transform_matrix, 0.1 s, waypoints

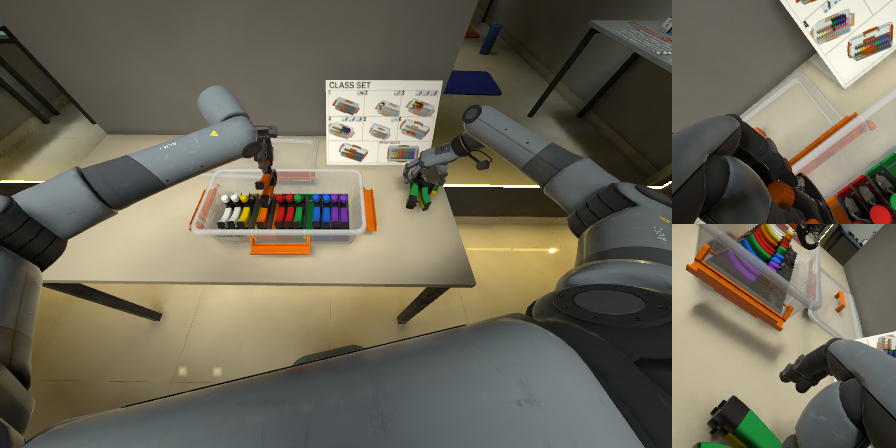R 595 -412 109, 4 -1 -100, 40 92 0, 96, tips 16 -10 123, 29 102 125, 6 104 125, -13 40 67. L 662 80 205, -12 3 -99, -97 21 12, 15, tips 17 -30 123, 25 -63 124, 6 -59 124, -14 -43 57. Base. Camera 120 -15 660, 55 -11 -83, -20 -98 0
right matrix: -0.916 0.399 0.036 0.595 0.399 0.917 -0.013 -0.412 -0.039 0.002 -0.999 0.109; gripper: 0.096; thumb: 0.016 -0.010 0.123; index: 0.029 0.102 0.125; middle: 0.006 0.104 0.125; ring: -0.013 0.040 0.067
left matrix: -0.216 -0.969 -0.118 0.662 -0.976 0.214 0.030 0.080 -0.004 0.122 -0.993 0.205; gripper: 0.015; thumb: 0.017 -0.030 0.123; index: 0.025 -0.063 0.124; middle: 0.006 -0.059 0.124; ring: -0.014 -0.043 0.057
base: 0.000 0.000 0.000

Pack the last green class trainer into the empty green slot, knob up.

right matrix: -0.916 0.400 0.036 0.592 0.399 0.917 -0.014 -0.415 -0.039 0.002 -0.999 0.075; gripper: 0.079; thumb: 0.016 0.001 0.124; index: 0.029 0.098 0.125; middle: 0.006 0.096 0.125
left matrix: -0.221 -0.968 -0.117 0.652 -0.975 0.219 0.031 0.083 -0.004 0.121 -0.993 0.180; gripper: 0.000; thumb: 0.020 -0.060 0.111; index: 0.024 -0.047 0.119; middle: 0.006 -0.046 0.117; ring: -0.013 -0.042 0.056
